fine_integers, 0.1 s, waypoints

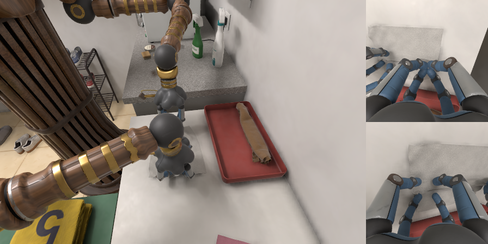R 678 -169 843, -8 20 -98, 40 90 16, 47, tips 0 -33 178, 34 0 178, 0 34 179, -35 1 178. L 604 -6 871, 9 -21 -97, -92 37 -16, 4, tips 0 14 176, 10 1 174, 0 -10 175, -12 -1 175. Base. Camera 834 -444 1419, -26 62 -74, 94 33 -5
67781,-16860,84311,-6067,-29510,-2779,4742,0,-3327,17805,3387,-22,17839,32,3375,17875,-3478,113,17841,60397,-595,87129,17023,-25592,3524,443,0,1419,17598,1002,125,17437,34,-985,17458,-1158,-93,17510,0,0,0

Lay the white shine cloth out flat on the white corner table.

67683,-17261,83204,-6086,-29415,-2869,3823,0,-2856,17627,2486,-22,17441,32,2374,17476,-2592,50,17522,60419,-607,87120,16935,-25727,3373,0,0,1070,17404,581,18,17201,15,-461,17153,-482,-38,17123,-1,-4,-5
